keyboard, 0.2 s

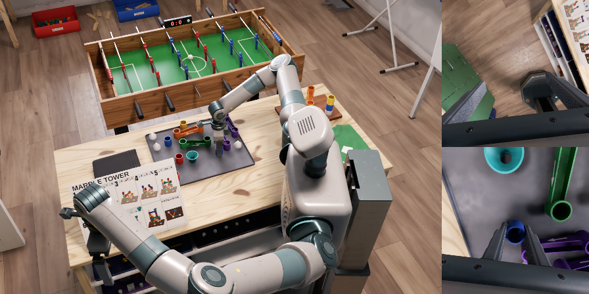R -37 1580 1505, 0 100 0, -3 0 100, 34. L -317 1110 653, 0 100 0, 3 0 100, 128. Base. Camera 1610, -1 72 70, 100 2 0

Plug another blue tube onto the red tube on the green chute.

R> r21 x34
